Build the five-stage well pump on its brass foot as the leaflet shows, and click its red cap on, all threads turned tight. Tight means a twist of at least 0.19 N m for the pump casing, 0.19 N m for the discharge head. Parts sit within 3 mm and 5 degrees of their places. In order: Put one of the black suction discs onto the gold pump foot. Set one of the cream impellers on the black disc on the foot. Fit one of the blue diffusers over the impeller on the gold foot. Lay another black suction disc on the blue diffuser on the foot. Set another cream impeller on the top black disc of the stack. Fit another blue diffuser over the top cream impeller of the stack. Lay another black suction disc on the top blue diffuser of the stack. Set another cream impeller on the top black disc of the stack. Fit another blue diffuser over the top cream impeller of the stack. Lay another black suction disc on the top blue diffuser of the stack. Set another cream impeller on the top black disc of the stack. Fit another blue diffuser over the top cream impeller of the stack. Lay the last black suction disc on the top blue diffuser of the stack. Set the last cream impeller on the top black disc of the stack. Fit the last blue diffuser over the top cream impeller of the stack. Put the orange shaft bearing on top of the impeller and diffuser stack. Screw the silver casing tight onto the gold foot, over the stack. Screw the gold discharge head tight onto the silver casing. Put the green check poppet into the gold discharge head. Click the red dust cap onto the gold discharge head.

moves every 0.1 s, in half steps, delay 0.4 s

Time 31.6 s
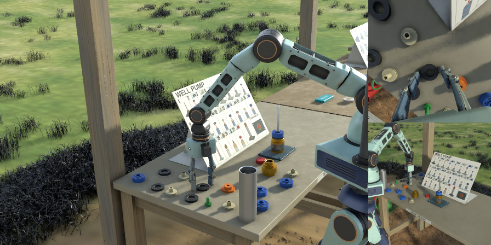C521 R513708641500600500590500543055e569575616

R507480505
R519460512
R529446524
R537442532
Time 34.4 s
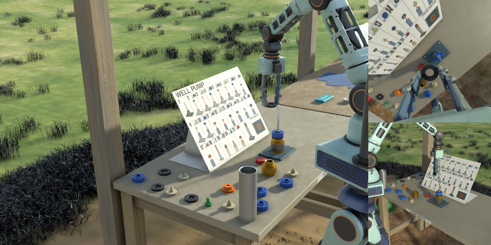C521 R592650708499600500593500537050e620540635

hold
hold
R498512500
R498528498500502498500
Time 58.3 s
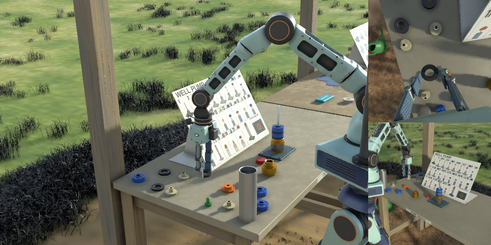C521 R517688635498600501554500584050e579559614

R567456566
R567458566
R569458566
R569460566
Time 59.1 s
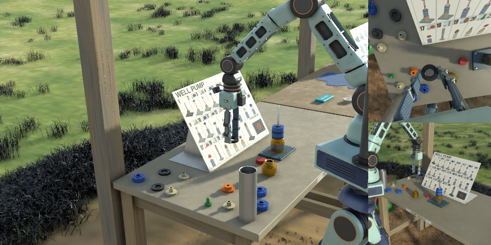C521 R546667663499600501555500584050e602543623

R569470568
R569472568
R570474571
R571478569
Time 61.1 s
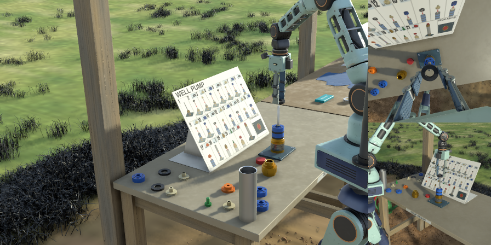C521 R600650715500600501556499583050e625541640

R500594500e476536537
R500566500
R500538500
R500518500
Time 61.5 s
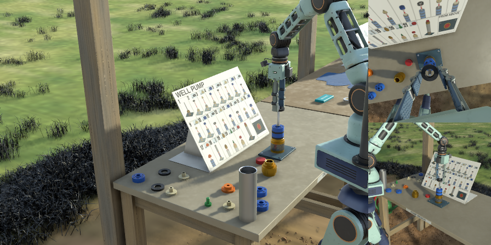C521 R600660715500600501556500583050e623544644

R500512500500500500516
hold
hold
hold
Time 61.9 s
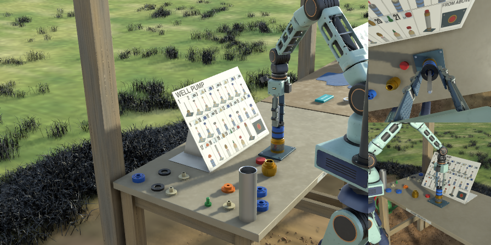C521 R599675715500600500556500583050e620550650

hold
hold
R488482501
R472464499
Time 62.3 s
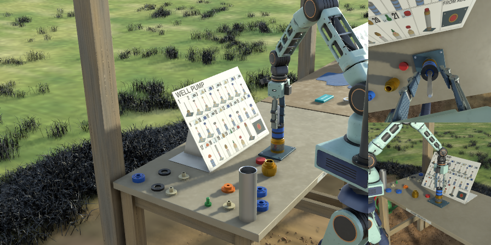C521 R599677715500600500556500583066e619551651

R453454487
R439452473
R431456456
R426464445
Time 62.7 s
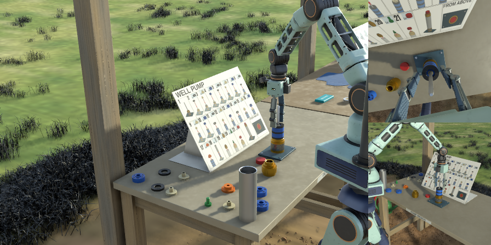C521 R598674715500600501556500583066e619550651

R423472439
R421476437
R423482439
R421486438500502502500
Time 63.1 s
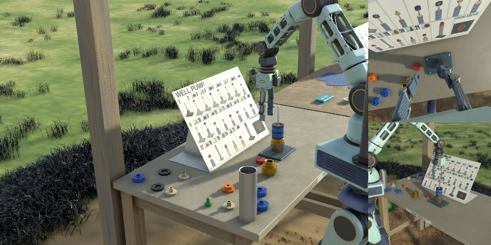C521 R584665708500600501556499583066e616546643

R417490438
R418494440
R416500442498500500500
R412504444
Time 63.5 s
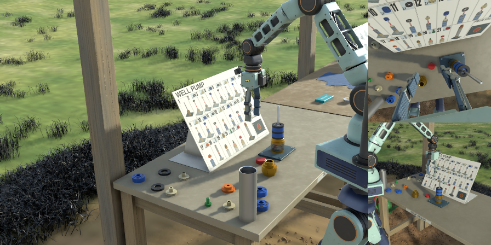C521 R567660694500600501557499582066e611543635

R411508448
R411512448
R411518453
R408522459500502502500
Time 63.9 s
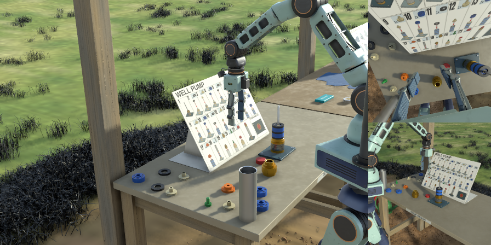C521 R549659681500600501557500582066e604544630

R409530465
R413538470
R414548476
R415558482
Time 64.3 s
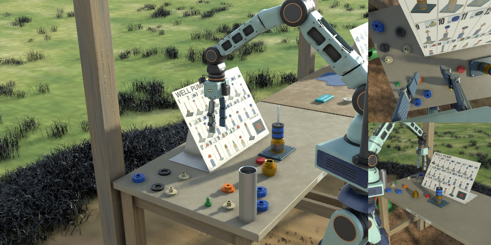C521 R529662671500600500558500582066e594550627

R427568488
R438576493
R452580498
R468576502
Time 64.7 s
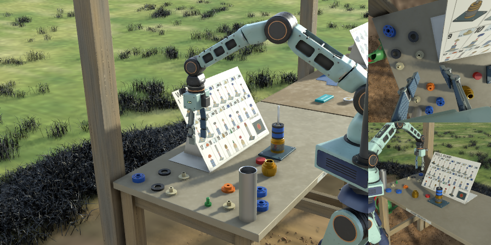C521 R509671665500600500558500581066e581563627

R483564504
R492552503
R498528502
R500508500
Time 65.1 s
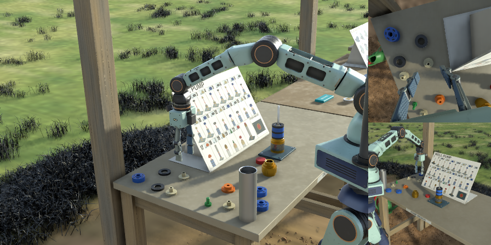C521 R497687663500600500558500581066e570582628

hold
hold
R500526502500502500500
R502548502
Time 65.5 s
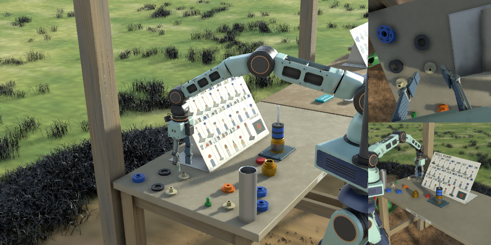C521 R495696664499600500558500581066e568591629

R502552502
R498536502502500500466
R500526500
R500516500
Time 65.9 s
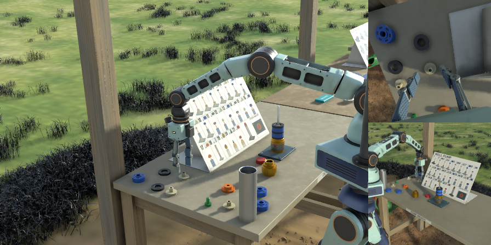C521 R495700664499600500559500581066e567592629

hold
hold
hold
hold
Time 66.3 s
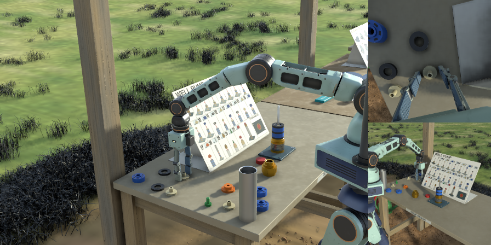C521 R495707664500600501559500581051e566598630

hold
R506480499
R512458497
R525442497
R539436496e522422486
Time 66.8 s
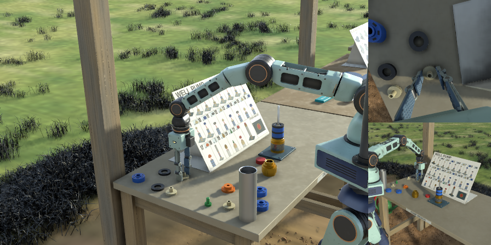C521 R495708664499600501559500581041e566598630

R551428498
R561422499500498498500
R568422508500496498500
R571424514498496498500
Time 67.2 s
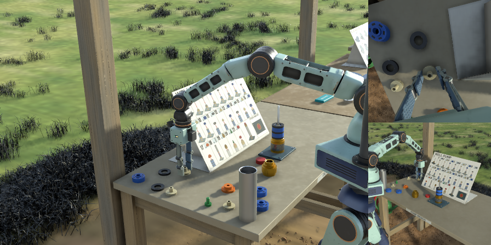C521 R498700663499600501559500581041e568589629

R572428518
R574430525498496498500
R575436531
R576438537500496498500
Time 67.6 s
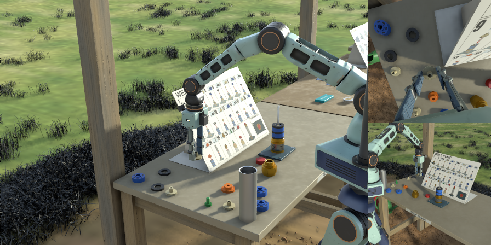C521 R511684664498600502558499582041e577569626

R576444543
R577446547500496498500
R579454551
R578460553500496498500
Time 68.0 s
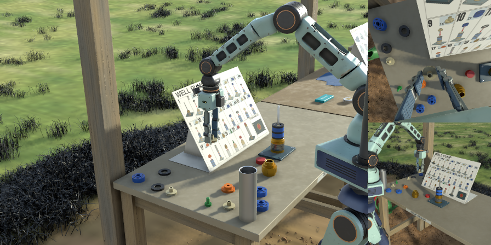C521 R527669669498600501556500583041e590554627

R580464556
R578470557500496500500
R582476560
R584482560498498498500
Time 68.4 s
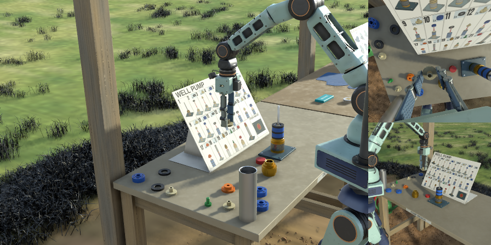C521 R544657678499600501553499585041e602545628

R584486560500496498500
R582492558
R586496556500498500500
R588500554500498500500
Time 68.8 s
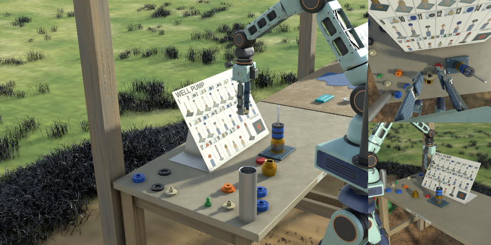C521 R562650691499600501551499586041e612541630

R583506550
R574508541500498498500
R563508533
R547506526
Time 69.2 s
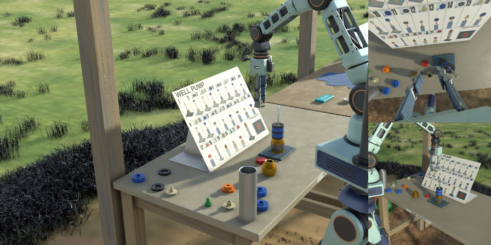C521 R580648703499600501549500587041e619540635

R525504513
hold
hold
hold
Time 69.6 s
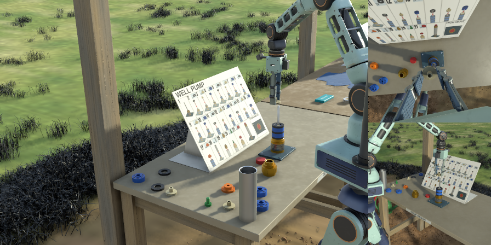C521 R597650713500600500548500588041e624541639

R500508502502500502500
R500518502
R500522500502502502500e491504505
R498526500
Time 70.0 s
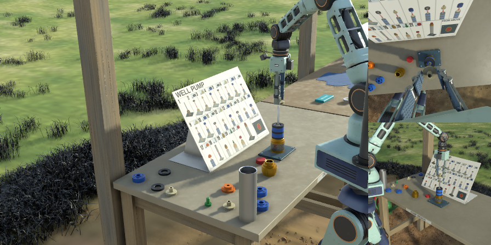C521 R600650714500600501548499588041e625541640

R498542500
R500560500
R500572500
R500574500
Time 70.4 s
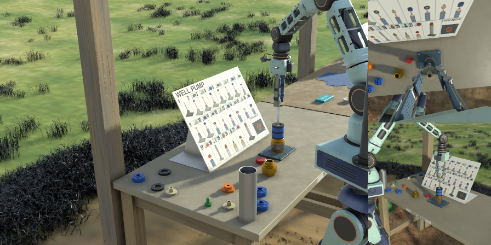C521 R600653715499600502548499588041e625541641

R500560500
R500536500
R500518500
R500512500500502500500
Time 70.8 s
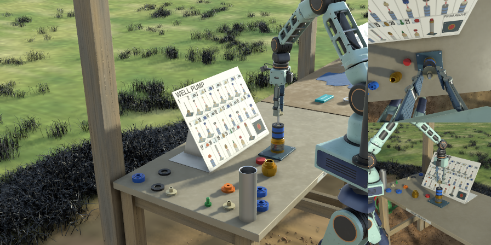C521 R600665715498600502549499587041e622545646

R500506500500512500500
R500504500500522500516
R500504498500518500500
hold
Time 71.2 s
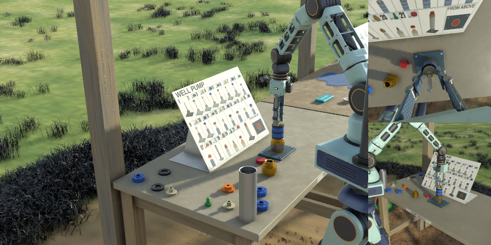C521 R600675715498600502549499587041e621549650

hold
hold
hold
R510478487
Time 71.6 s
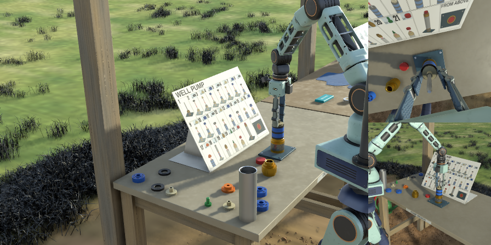C521 R600676715498600502558499582052e620549650

R518458470
R516454449
R505464436498498500500
R491474418
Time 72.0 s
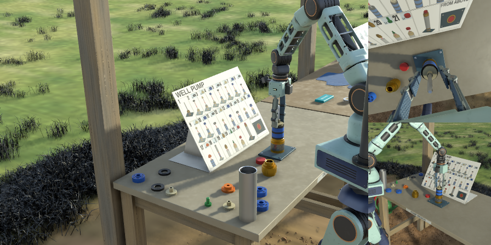C521 R600675714499600502558499581057e620549649

R481484405498498500517
R469496400
R463506401498498498500
R460514407
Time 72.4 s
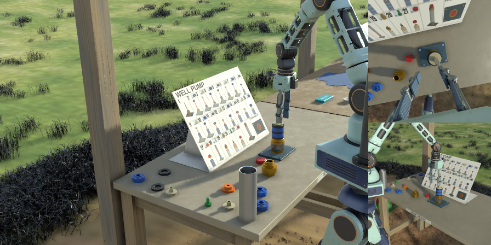C521 R602666702498600502557499582057e624541640

R456518406498498500500
R456524408
R456528410498498500500
R454532412498496500500
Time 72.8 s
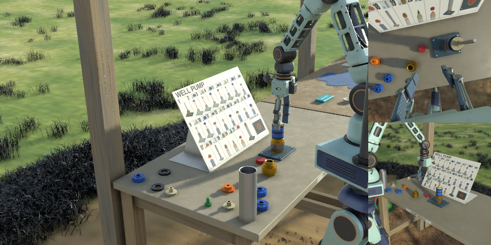C521 R595666681499600502556499583074e624534627

R454536412
R455538416498498500500
R453542416
R453548416498498502500
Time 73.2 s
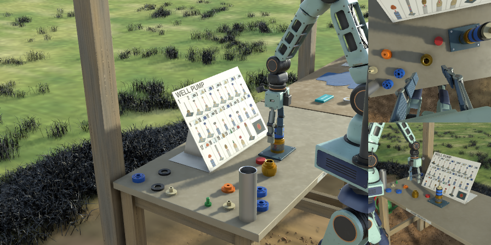C521 R585672661499600502555499584074e621533620

R455550420498498502500
R464548431498498500500
R469548440
R475544455
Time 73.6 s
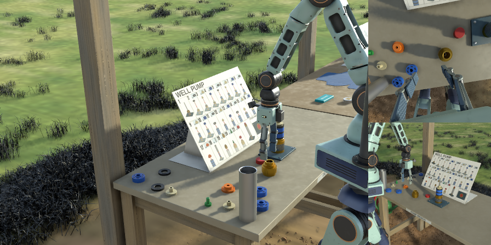C521 R575681642499600501554499584074e612535616

R484538468
R492520483
R499506494
hold
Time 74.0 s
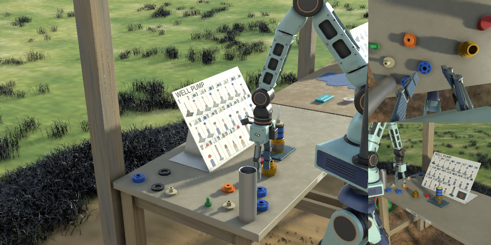C521 R566693627500600500553500585074e597542612

R500500502
R500504502
R498524502500498500500
R498546500
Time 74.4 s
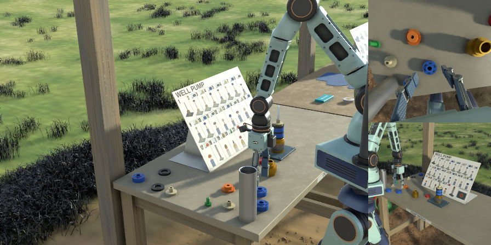C521 R565696624499600500553500585074e594544612

R498548500
R500536500500500502467
R500524500
R500516500
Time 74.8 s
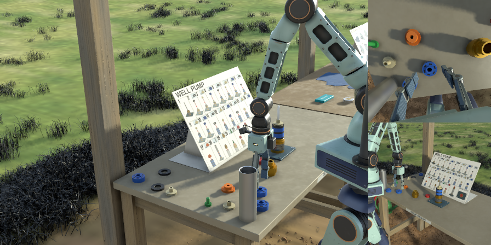C521 R565699625499600500552500585074e593546613

R498506500
hold
hold
hold
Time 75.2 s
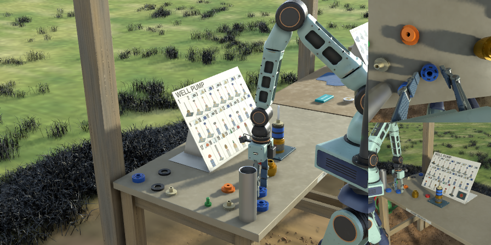C521 R565706625499600500552501585060e587552616

hold
R503482508
R506460519
R512446532
R516442540
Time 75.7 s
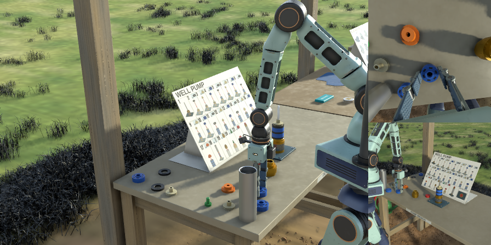C521 R565707625498600500552501585050e586552616

R520436555
R523432563
R526434569
R528436574500502500500
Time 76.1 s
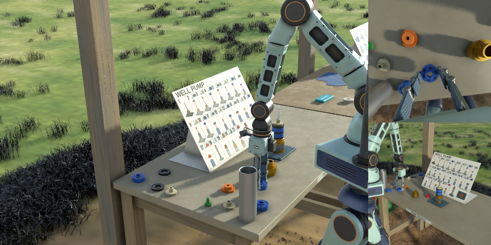C521 R566700628498600500552501585050e593547617

R528438576e550476502
R527442578e540482499
R529444580
R531446582500502498500
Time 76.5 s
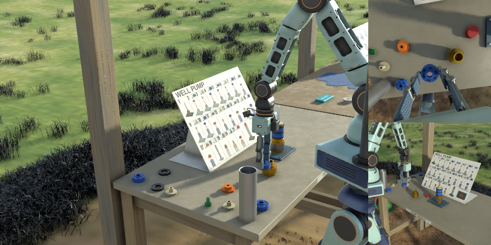C521 R571685642498600500552501585050e607538620

R531448584
R529452582502502500500
R530452586502502500500
R532454586500502500500
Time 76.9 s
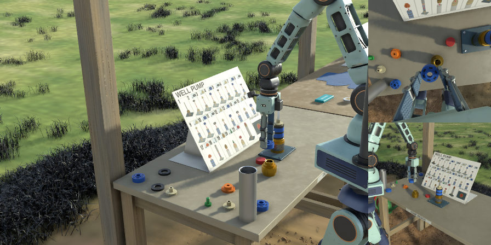C521 R578672659498600500553501585050e618534620

R532460588
R532464588
R534466590502502500500
R534472590
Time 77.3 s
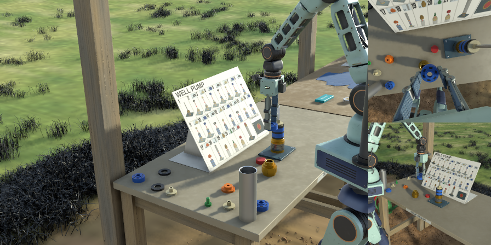C521 R585661677498600500554501584050e623533623

R531480582
R526486571
R522494557
R517500544
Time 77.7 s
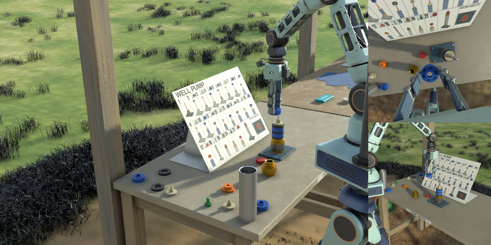C521 R592652696498600499555501584050e625535630

R509502525
hold
hold
R498500498500502498500
